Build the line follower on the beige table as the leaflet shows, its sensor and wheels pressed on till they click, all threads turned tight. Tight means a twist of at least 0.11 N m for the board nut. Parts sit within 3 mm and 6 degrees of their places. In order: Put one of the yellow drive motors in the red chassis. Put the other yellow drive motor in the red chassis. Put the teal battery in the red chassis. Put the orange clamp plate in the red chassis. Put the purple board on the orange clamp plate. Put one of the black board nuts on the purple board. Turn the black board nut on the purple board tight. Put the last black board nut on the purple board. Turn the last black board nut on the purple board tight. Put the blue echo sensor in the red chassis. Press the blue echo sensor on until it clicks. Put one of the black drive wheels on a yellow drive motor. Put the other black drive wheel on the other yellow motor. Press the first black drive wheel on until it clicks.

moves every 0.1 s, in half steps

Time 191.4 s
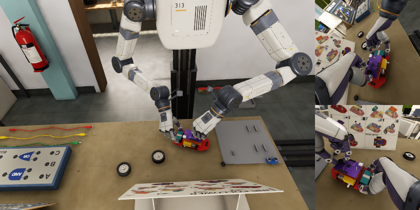C544 R515688388551584482472497404033t521514624i516581625m506544573r490540565l478540558e444643483 L538677380503600501593497537004t516466624i515438625m506455570r490459562l478460556e634620419

Li502510497
Lt497490497i503511497
Lt497489498i504511497
Lt496488498i504511497
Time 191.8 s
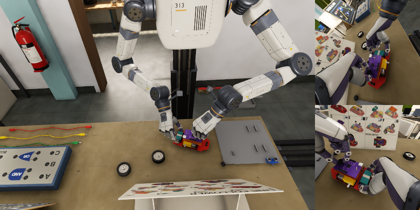C544 R515688388551584482472497404033t521514624i516581625m506544573r490540565l478540558e444643483 L538677380503600501593497537004t512466624i518439626m506455570r490459562l478460556e635620419

Lt497487498i504512497
Lt498486497i503512497
hold
Lt501487497i500511496
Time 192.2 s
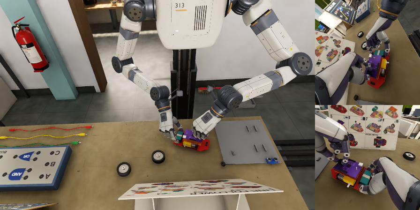C544 R515688388551584482471497404033t521515624i516581625m506544573r490540565l478540558e444643483 L538677380503600501593497537000t506463624i524443625m506455570r490459562l478460556e635620419

Lt496498500i503500500
Lt495501500i505497500
Li504496500
Lt501505499i499494500
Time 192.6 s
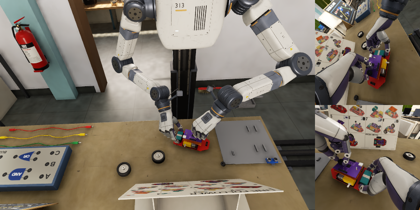C544 R515688388551584482472497404033t521514624i516581625m506544573r490540565l478540558e444643484 L538677380503600501593497537001t501464624i529441625m506455570r490459562l478460556e635620419

Lt508507500i492493500
Lt513507500i487494500
Lt512503500i489497500
Lt507498499i494503499
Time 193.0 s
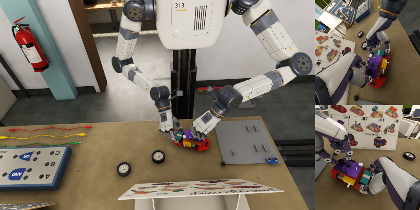C544 R515688388551584482472497404033t521514624i516581625m506544573r490540565l478540558e444643484 L538677380503600501593497537010t515470624i516434625m506455570r490459562l478460556e634620419

Lt503492498i499509499
Lt501488498i501513498
Lt499489498i502511498
Lt498490498
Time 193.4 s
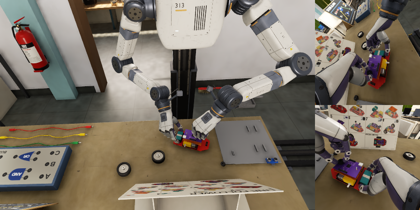C544 R515688388551584482472497404033t521514624i516581625m506544573r490540565l478540558e444643484 L538677380503600501593497537005t515467624i516439626m506455570r490459562l478460556e634620419

Lt498490497i503510497
Lt497489497i503511497
Lt497488497i504511496
Lt497487497
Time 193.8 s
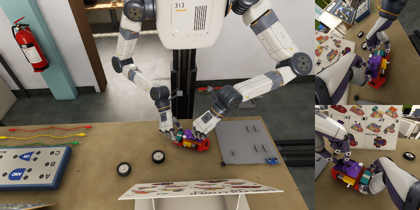C544 R515688388551584482472497404033t521514624i516581625m506544573r490540565l478540558e444643483 L538677380503600501593497537003t511466624i520440625m506455570r490459562l478460556e635620419

Li503512496
Lt499486497i502511497
Li502511497
Lt496497500i503501500
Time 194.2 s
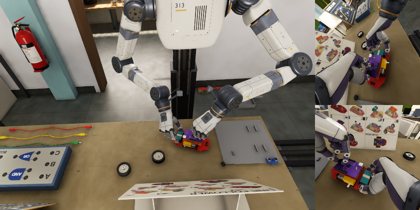C544 R515688388551584482471497404033t521515624i516581625m506544573r490540565l478540558e444643483 L538677380503600501593497537000t505463624i525443625m506455570r490459562l478460556e635620419

Lt495500500i504498500
Lt495502500i504497500
Lt499503500i501496500
Lt506506500i495494500
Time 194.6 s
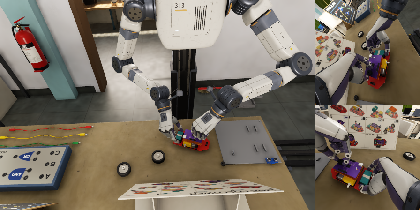C544 R515688388551584482472497404033t521514624i516581625m506544573r490540565l478540558e444643484 L538677380503600501593497537002t501465624i528440625m506455570r490459562l478460556e634620419

Lt512507500i489493500
Lt514506500i488495501
Lt509501499i492500500
Lt504494499i497507499
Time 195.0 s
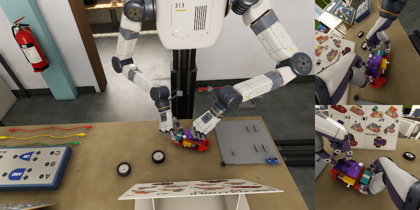C544 R515688388551584482472497404033t521514624i516581625m506544573r490540565l478540558e444643484 L538677380503600501593497537011t515471624i516434626m506455570r490459562l478460556e634620419

Lt502488498i501512498
Lt501488498i502512498
Lt498490497i502511497
hold
Lt497489497i502511497
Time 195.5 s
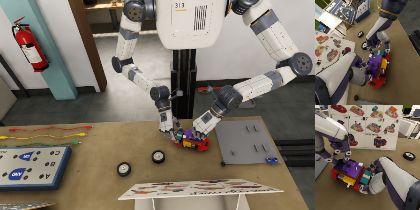C544 R515688388551584482472497404033t521514624i516581625m506544573r490540565l478540558e444643483 L538677380503600501593497537004t515466624i516439626m506455570r490459562l478460556e635620419

Lt497489497i503511496
Lt497488498i504511497
Lt497487498i504512497
Lt498486498i503512497
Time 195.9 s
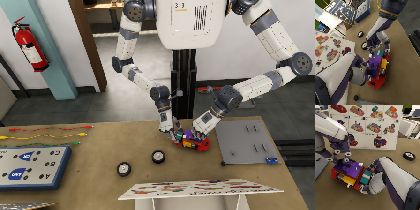C544 R515688388551584482472497404033t521515624i516581625m506544573r490540565l478540558e444643483 L538677380503600501593497537003t510465625i521441626m506455570r490459562l478460556e635620419

hold
Lt501487497i500511496
Lt496499499i504500500
Lt494501499i505497500
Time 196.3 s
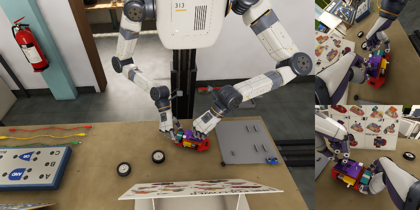C544 R515688388551584482471497404033t521515624i516581625m506544573r490540565l478540558e444643483 L538677380503600501593497537000t505463624i525444625m506455570r490459562l478460556e635620419

Lt496502499i503496500
Lt502505500i498494500
Lt509507500i491493500
Lt514506500i488494500
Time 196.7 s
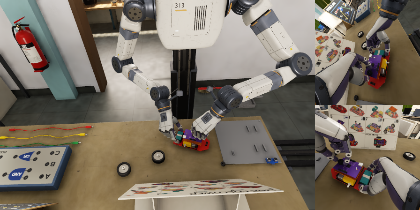C544 R515688388551584482472497404033t521514624i516581625m506544573r490540565l478540558e444643484 L538677380503600501593497537006t505467624i525437625m506455570r490459562l478460556e634620419

Lt512503500i490498500
Lt507497499i495504499
Lt502491498i499510498
Lt501487498i502513498
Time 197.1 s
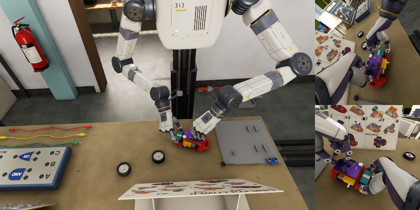C544 R515688388551584482472497404033t521514624i516581625m506544573r490540565l478540558e444643483 L538677380503600501593497537006t516468623i515438625m506455570r490459562l478460556e634620419

Lt498489498i502511498
hold
Lt497490497i502510497
Lt497489497i503511497
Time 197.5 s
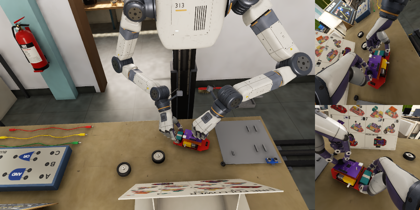C544 R515688388551584482472497404033t521514624i516581625m506544573r490540565l478540558e444643483 L538677380503600501593497537004t515466624i516439626m506455570r490459562l478460556e635620419

Lt496488497i504511496
Lt497487497i504512496
Lt497487498i503512497
Lt499486498i502511497
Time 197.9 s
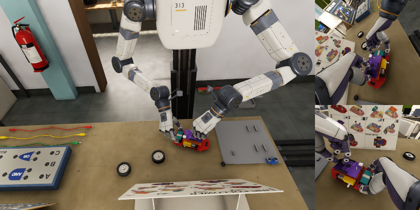C544 R515688388551584482472497404033t521515624i516581625m506544573r490540565l478540558e444643483 L538677380503600501593497537002t509465624i521441625m506455570r490459562l478460556e635620419

Li501511497
Lt497498499i503500500
Lt495501499i504497500
Li504496500
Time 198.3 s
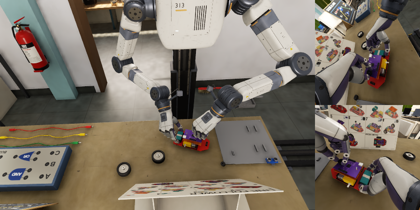C544 R515688388551584482471497404033t521515624i516581625m506544573r490540565l478540558e444643483 L538677380503600501593497537000t504463624i527443625m506455570r490459562l478460556e635620419

Lt500504500i500495500
Lt507507500i494494500
Lt512507500i488494500
Lt513505500i489496500
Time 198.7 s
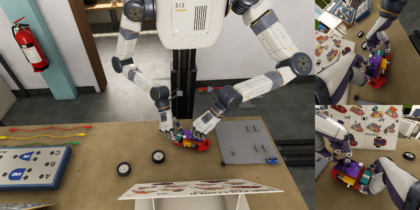C544 R515688388551584482472497404033t521514624i516581625m506544573r490540565l478540558e444643484 L538677380503600501593497537008t508469624i522436625m506455570r490459562l478460556e634620419

Lt508499500i493501500
Lt504493499i498507499
Lt501487498i501512498
Lt498489497i501512497
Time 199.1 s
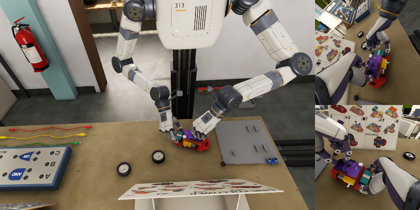C544 R515688388551584482472497404033t521514624i516581625m506544573r490540565l478540558e444643483 L538677380503600501593497537005t516467624i516438625m506455570r490459562l478460556e634620419

Lt498490497
Lt497490497i502510497
Lt497489497i503511497
Li504511497
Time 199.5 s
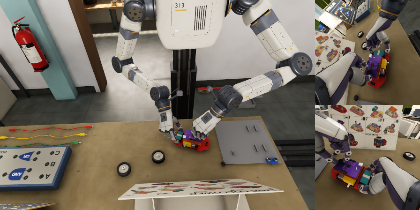C544 R515688388551584482472497404033t521514624i516581625m506544573r490540565l478540558e444643483 L538677380503600501593497537004t513466624i517439625m506455570r490459562l478460556e635620419

Lt497488497i504511497
Lt497487498i504512497
Lt498486498i503512497
hold
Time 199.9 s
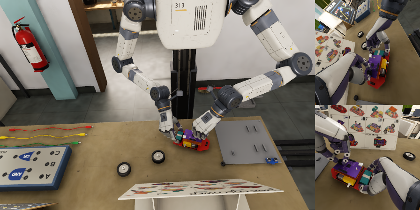C544 R515688388551584482471497404033t521515624i516581625m506544573r490540565l478540558e444643483 L538677380503600501593497537000t507464625i524443625m506455570r490459562l478460556e635620419

Lt496497499i502501500
Lt496499499i504499500
Lt495501500i505497500
Lt498502500i502496500
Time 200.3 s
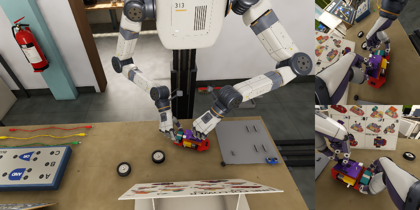C544 R515688388551584482472497404033t521514624i516581625m506544573r490540565l478540558e444643483 L538677380503600501593497537000t502464624i528441625m506455570r490459562l478460556e635620419

Lt504506500i496494500
Lt511507500i490493500
Lt513506500i487495500
Lt510502499i491499499
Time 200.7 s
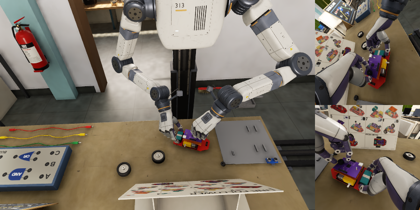C544 R515688388551584482472497404033t521514624i516581625m506544573r490540565l478540558e444643484 L538677380503600501593497537011t513470624i517434626m506455570r490459562l478460556e634620419

Lt505495499i496505499
Lt502489498i500511498
Lt501487498i502513498
Lt498490498
Lt498490497
